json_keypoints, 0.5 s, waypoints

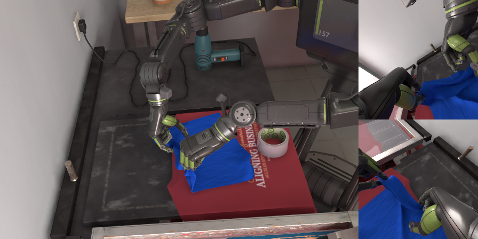R 573 -239 63, -37 50 -78, 84 -18 -51, 30, tips 15 15 125, 15 75 125, 6 44 75, -10 40 67, -22 39 59. L 646 -125 95, 23 -14 -96, -82 50 -27, 0, tips 16 -33 124, 18 -51 126, 7 -45 63, -10 -43 56, -22 -42 51. Camera 1164 428 946, -50 -55 -66, -68 72 -8
{"right": {"points": [617.3, -298.7, 157.6, 552.4, -234.2, 76.1, 594.3, -243.2, 50.7], "thumb": [15.1, 14.7, 124.6], "index": [15.2, 75.1, 125.3], "middle": [6.2, 43.8, 74.6], "ring": [-10.1, 40.1, 66.5], "little": [-21.6, 38.8, 59.3]}, "left": {"points": [617.5, -108.5, 210.4, 637.4, -120.1, 92.2, 653.9, -130.3, 97.7], "thumb": [15.9, -33.1, 124.3], "index": [18.0, -51.4, 125.8], "middle": [6.6, -45.2, 62.6], "ring": [-10.1, -43.4, 55.6], "little": [-21.8, -41.8, 50.5]}}

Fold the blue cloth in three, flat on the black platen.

{"right": {"points": [619.3, -298.6, 154.0, 562.2, -235.5, 67.4, 594.2, -242.7, 49.1], "thumb": [15.3, 23.7, 124.6], "index": [15.3, 66.8, 125.3], "middle": [6.2, 43.9, 74.0], "ring": [-10.1, 40.1, 66.8], "little": [-21.1, 38.8, 59.2]}, "left": {"points": [617.6, -108.5, 210.4, 637.5, -120.2, 92.2, 653.9, -130.3, 97.7], "thumb": [16.3, -48.5, 119.2], "index": [19.6, -34.3, 118.6], "middle": [6.6, -45.2, 62.5], "ring": [-10.0, -43.0, 55.6], "little": [-21.4, -41.8, 50.5]}}
